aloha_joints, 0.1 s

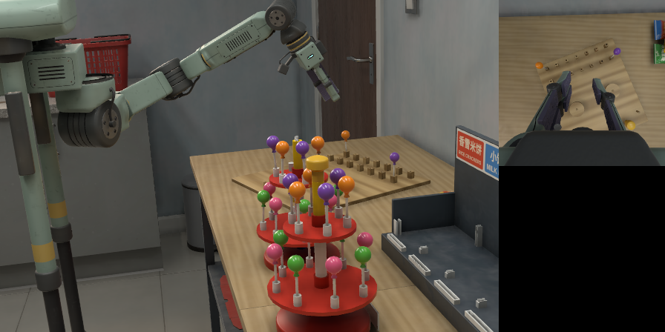R joints -60 94 63 92 100 90 151, 840 133 233, 50 -2 -86, -4 -100 0, 37. Torso joints 621. Base. Camera 358 -1520 544, 14 95 -28, 98 -17 -6
[-1.044, 1.646, 1.105, 1.612, 1.741, 1.574, 2.634, 0.31, 0.621, 0.000, 0.000, 0.000]

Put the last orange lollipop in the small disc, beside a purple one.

[-1.042, 1.636, 1.143, 1.487, 1.781, 1.531, 2.686, 0.31, 0.621, 0.000, 0.000, 0.000]
